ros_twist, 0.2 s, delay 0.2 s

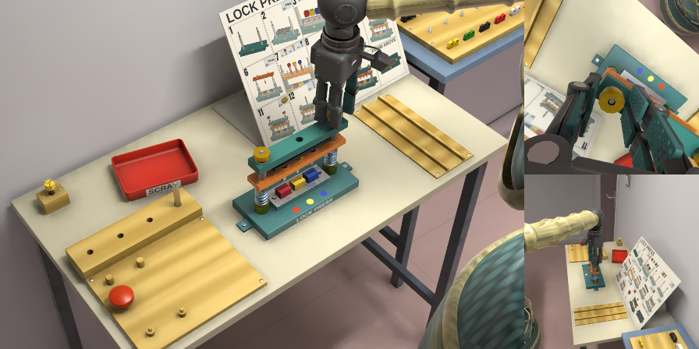R 695 -264 179, 0 0 -100, -33 94 0, 37. Base. Camera -97 509 1117, 56 -43 -71, -61 -79 0

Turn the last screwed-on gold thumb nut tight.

twist: {linear: {x: 0.000, y: 0.000, z: 0.000}, angular: {x: 0.00, y: 0.00, z: 0.00}}
gripper: {position: 0.019}
cmd_vel: {linear: {x: 0.000, y: 0.000}, angular: {z: 0.00}}
